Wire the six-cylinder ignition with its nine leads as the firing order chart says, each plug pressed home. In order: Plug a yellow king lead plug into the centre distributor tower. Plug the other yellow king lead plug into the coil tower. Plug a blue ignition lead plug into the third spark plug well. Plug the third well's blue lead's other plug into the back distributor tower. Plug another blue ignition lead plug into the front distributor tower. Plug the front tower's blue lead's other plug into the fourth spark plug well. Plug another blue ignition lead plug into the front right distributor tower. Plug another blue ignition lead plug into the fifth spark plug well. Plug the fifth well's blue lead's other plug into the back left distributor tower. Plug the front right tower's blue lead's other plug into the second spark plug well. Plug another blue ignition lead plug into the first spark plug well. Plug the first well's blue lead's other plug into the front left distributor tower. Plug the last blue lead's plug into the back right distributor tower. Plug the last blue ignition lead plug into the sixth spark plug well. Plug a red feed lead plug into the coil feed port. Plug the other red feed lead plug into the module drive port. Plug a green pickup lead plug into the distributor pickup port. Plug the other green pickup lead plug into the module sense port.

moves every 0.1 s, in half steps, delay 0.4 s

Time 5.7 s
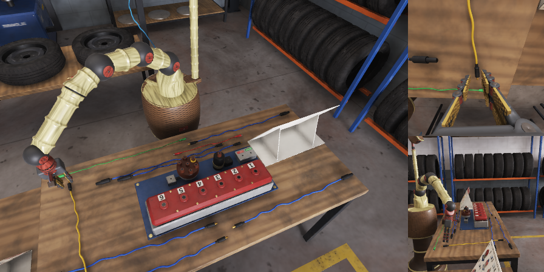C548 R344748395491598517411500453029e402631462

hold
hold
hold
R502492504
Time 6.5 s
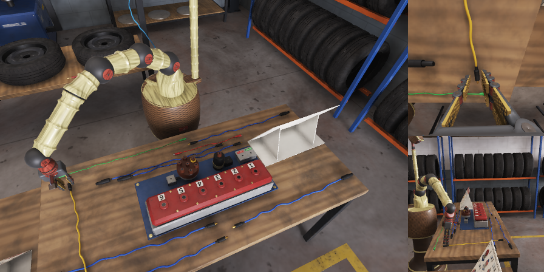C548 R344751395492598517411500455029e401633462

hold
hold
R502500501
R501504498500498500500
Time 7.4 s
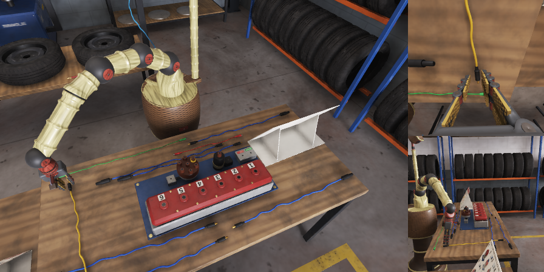C548 R344751395492598517411500454029e401633462

R502506497500498500500
R502508497499498502500
R503508499
R499506504500498500500
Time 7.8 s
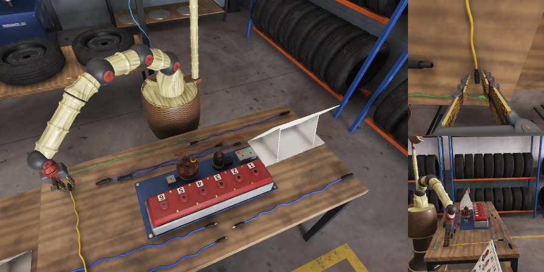C548 R344753394491598517412500452029e401634461

R497506508
R497506508
R499506509
R499506509
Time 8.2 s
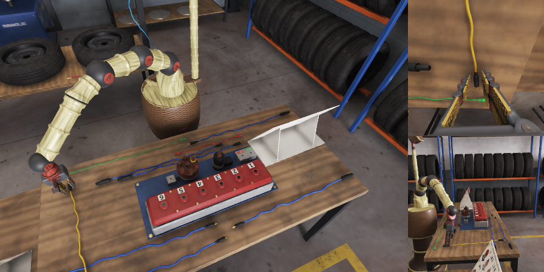C548 R345756393490598516413500451029e401636460

R499506509
R497506508
R501496503
hold
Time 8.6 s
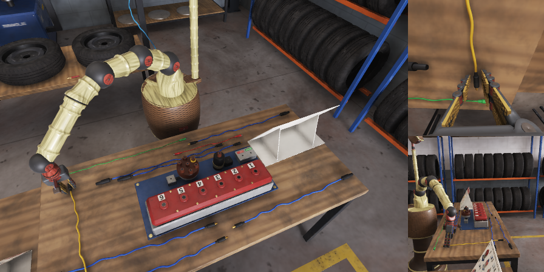C548 R344758394491598517413500450029e401637460

hold
hold
R502496504
hold
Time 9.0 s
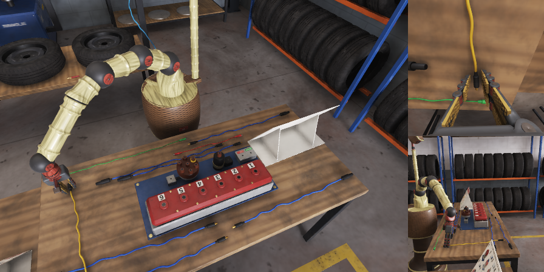C548 R344758394491598516413500450029e400637460

hold
hold
R501494503500500500471
hold
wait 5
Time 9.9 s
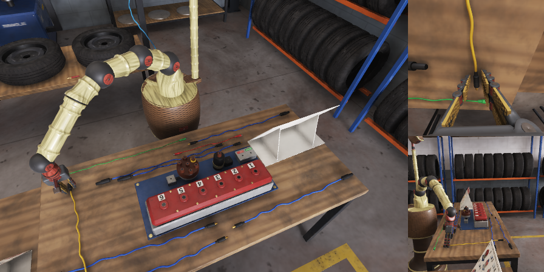C548 R344758394491598517413500450029e401637460

hold
hold
hold
hold
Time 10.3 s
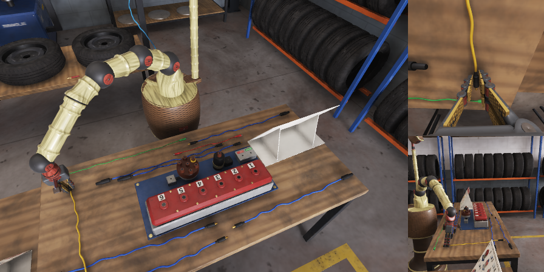C548 R344758394491598517413500450015e401637460

hold
R508472503500496500500
R515448503498492499500
R525426509494480498500
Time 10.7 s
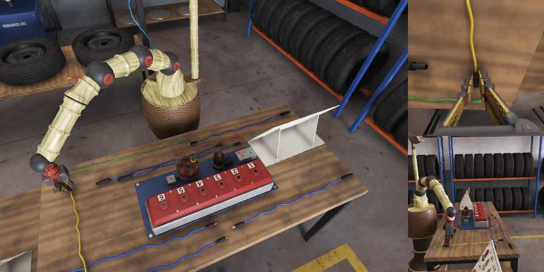C548 R344758394491598517413500450014e401637460

R535428520492470495500
R536436528493464493500
R534448532494462491500
R535460535495462490500
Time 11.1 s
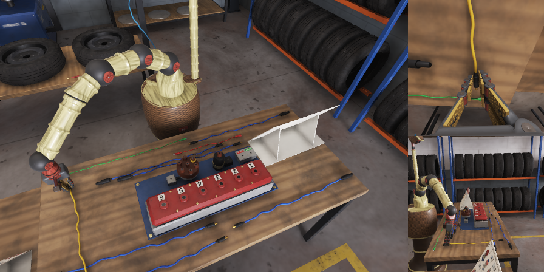C548 R345753394490598516415500448014e402633461

R535464535495462490500
R534468539495464490500
R535470542495464490500
R537472543495462490500
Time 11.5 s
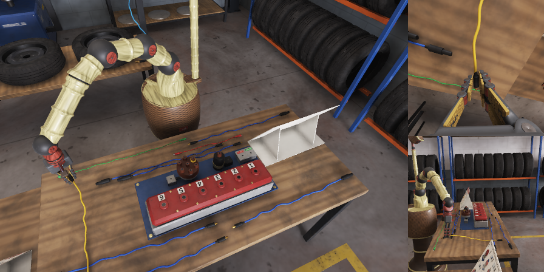C548 R352741399491599508429499429014e407617469

R537476546496462488500
R539478547496464488500
R538480551497464486500
R540482552499462487500
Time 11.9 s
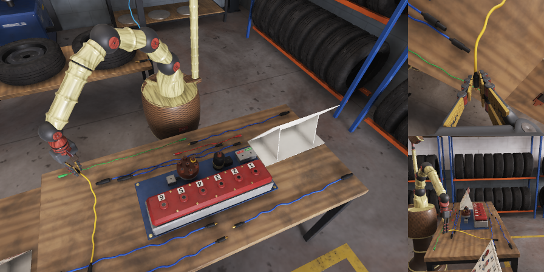C548 R359735406496600502451500413014e410606477

R539486554500462486500
R542490553500464486500
R543494554502464487500
R545498556502462487500
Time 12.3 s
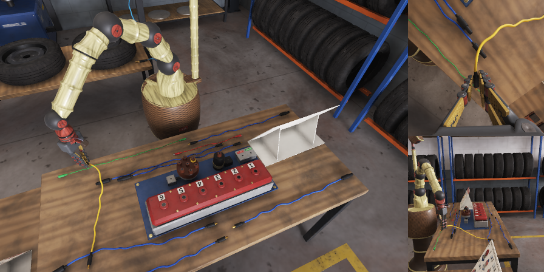C548 R367731415504600499475500403014e413598485

R548502555503462488500
R551504554503462488500
R553508554505462489500
R555512555505462489500
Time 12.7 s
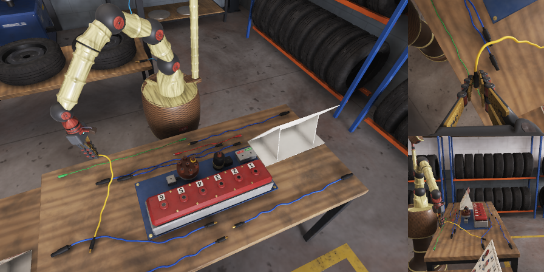C548 R375729426514599500502500400014e415594491

R556514553504462491500
R556516553504464491500
R559518553507464490500
R560520551508462491500
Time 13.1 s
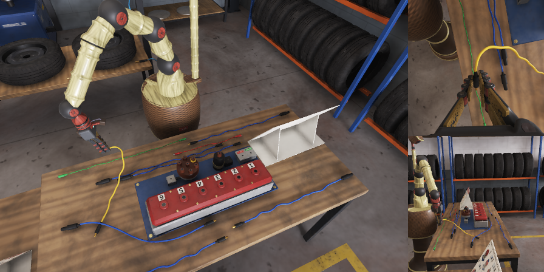C548 R386731437521598507529501404014e418592494

R560524551507462493500
R560522546507462493500
R560516539507462493500
R560510532510462492500
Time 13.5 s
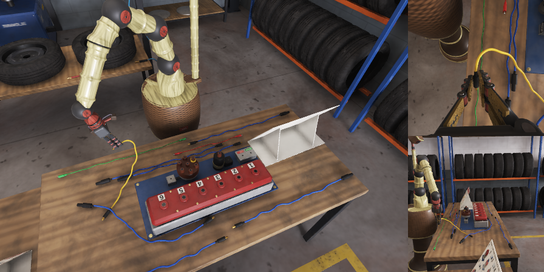C548 R397734447524596516553501415014e421591495

R559506524510464492500
R557502515511464490500
R554498512513464492500
R555496507513464494500
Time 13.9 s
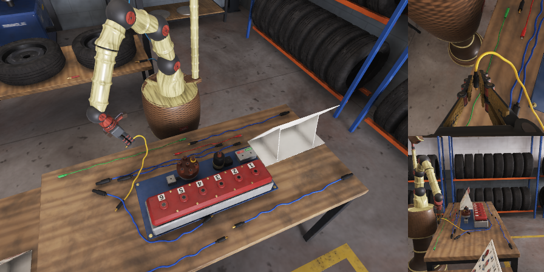C548 R410739456523593527574502433014e426591493

R556494503513464494500
R556490498513464494500
R554486494515464495500
R553486492514464497500
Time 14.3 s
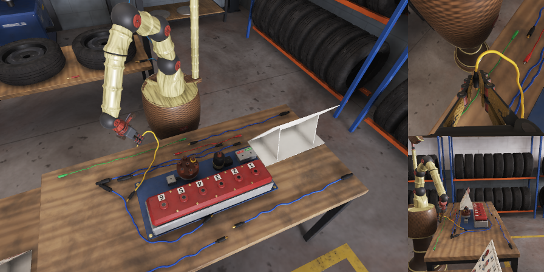C548 R421741460519590540589502454014e432593488

R549486491514468497500
R532488495508480498500
hold
R499496502501500498500
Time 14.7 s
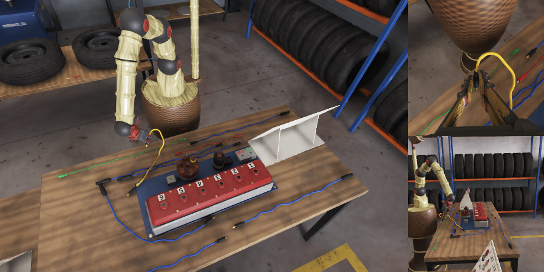C548 R432739459510584553598502479014e440595481

hold
R501498503
hold
hold
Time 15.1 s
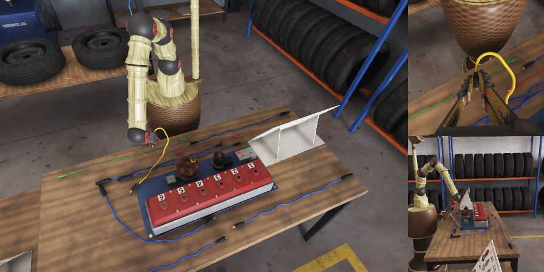C548 R439738457501581559600502495014e447596478

hold
R501498503
hold
hold
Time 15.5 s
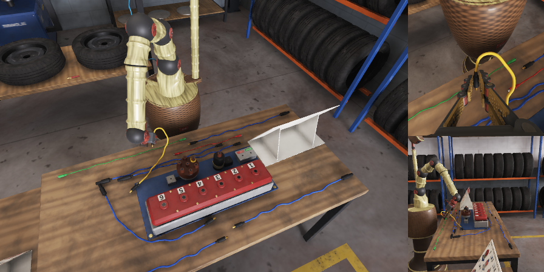C548 R439738457502580560600502494014e446597477

hold
R522490495504486501500
R542484487512470500500
R554480480516464501500
R555480478518466502500
R550476478517466504500
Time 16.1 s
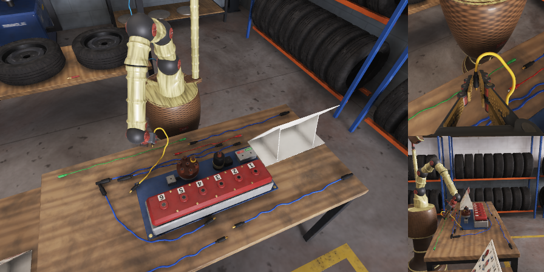C548 R439738457502580560600502494014e446597477

R549474477517466504500
R550474475517466504500
R549474472516466505500
R548472469515466507500
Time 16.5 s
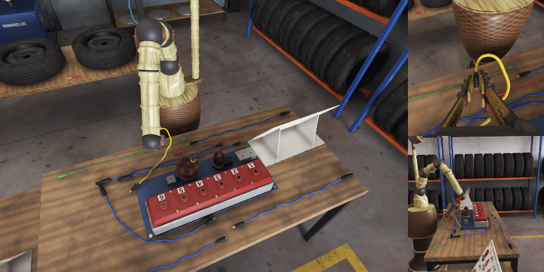C548 R449735453487574566599502517014e457600472

R548472469516464508500
R548472469515464510500
R547472468514466511500
R545470467514466511500
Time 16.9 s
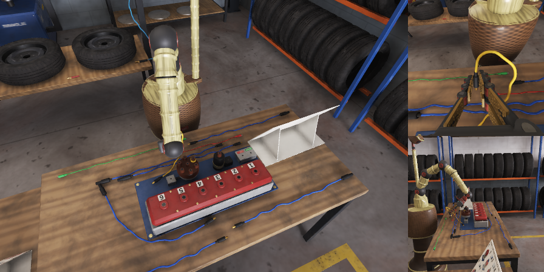C548 R459730447468565569591502541014e469604468

R545472467514466511500
R545474467511466512500
R543474466510466514500
R543474466509464515500
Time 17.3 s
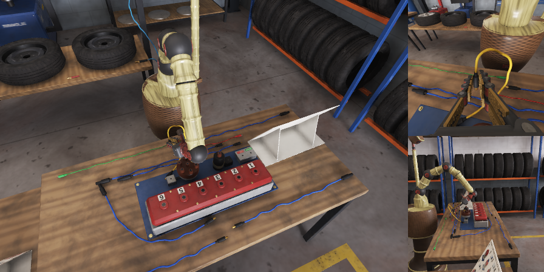C548 R469724440447555564578502562014e483609465

R542476468509464515500
R541478467509464515500
R539478466509466515500
R537482465506466516500
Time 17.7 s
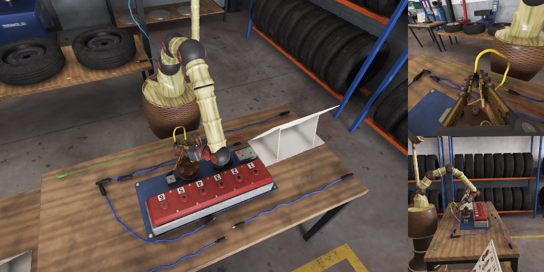C548 R478719432429545554561502579014e495615465

R535484465504466517500
R529490471504468517500
R521498475503472514500
R506508483503480509500
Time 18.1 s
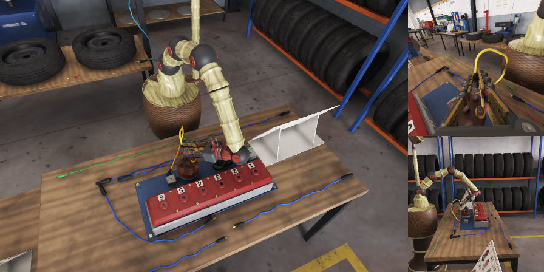C548 R487715425413533536539502592014e506620466

R495512490501486506500
R489510495
R493504500
hold
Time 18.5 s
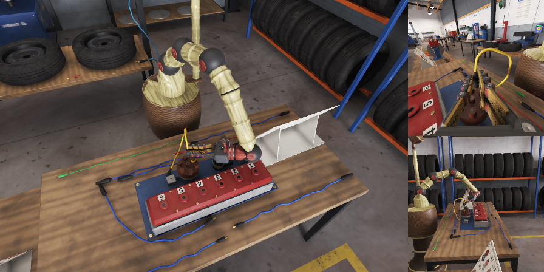C548 R494713419404522517518502598014e514625469

hold
hold
hold
R496496499
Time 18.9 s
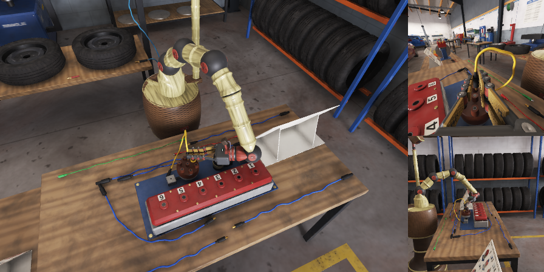C548 R494716417402519511511502599014e516627469

R491496499
hold
hold
hold
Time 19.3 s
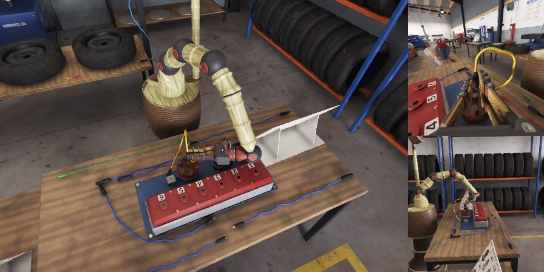C548 R494716417403519511511502599014e516627469

hold
R496500499
R497506498
R495508497
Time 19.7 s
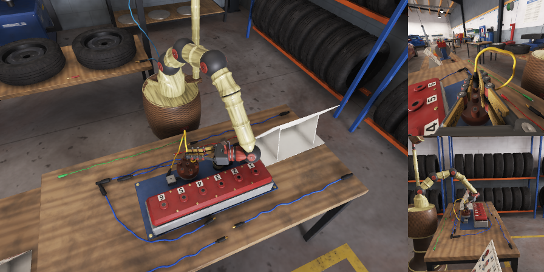C548 R493716417403519511512502599014e515627468

R497508498
R496506499
R496506499
R495508497
